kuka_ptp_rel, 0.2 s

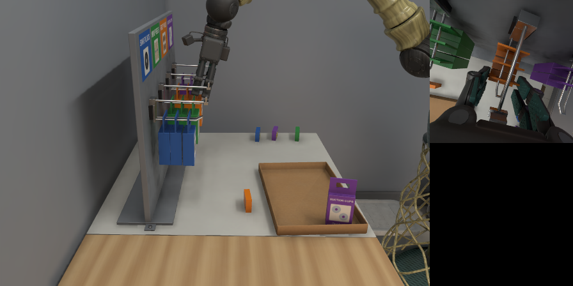R joints 148 26 6 91 -43 -51 50, 827 -445 234, 20 -16 -97, -57 -82 2, 55. Torso joints 555. Camera 1418 489 522, -52 -76 -38, -83 56 -1

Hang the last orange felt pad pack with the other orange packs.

PTP_REL {A1 -0.01, A2 -0.01, A3 0.06, A4 -0.05, A5 0.07, A6 -0.12, A7 -0.05}
GRIP(61.8)
